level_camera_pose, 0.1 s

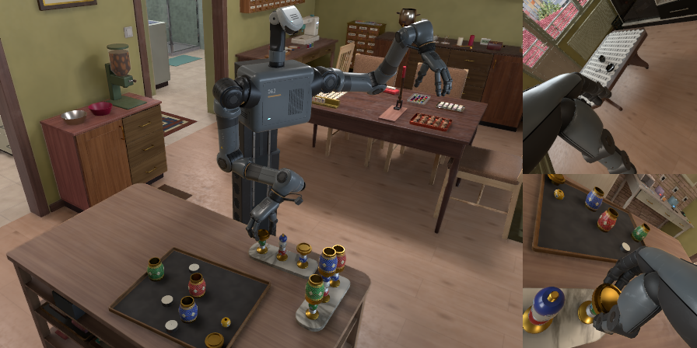R 23 922 1202, 1 100 -2, -88 0 -48, 45, tips 16 15 123, 26 76 125, 6 78 124, -14 43 56. L 654 466 1535, 0 100 0, -49 0 87, 96, tips 17 13 122, 29 -106 123, 6 -107 125, -18 -107 121. Camera 1020, 1 49 87, 100 -2 0
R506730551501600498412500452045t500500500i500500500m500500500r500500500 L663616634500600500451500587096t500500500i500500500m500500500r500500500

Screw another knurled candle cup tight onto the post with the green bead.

R505731551500600499413500451031t503535490i499483496m500483496
